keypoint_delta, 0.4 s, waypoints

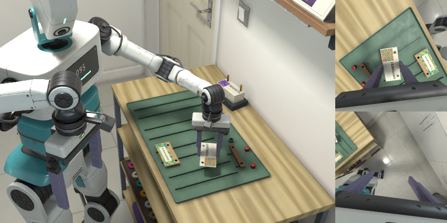R -197 744 693, 0 100 0, -41 0 -91, 128. L 153 1085 1157, 0 100 0, -100 0 10, 57. Base. Camera 1149, 0 61 79, 100 0 0

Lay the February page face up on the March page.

R500500500 L534475607523499543475500460 B500500500
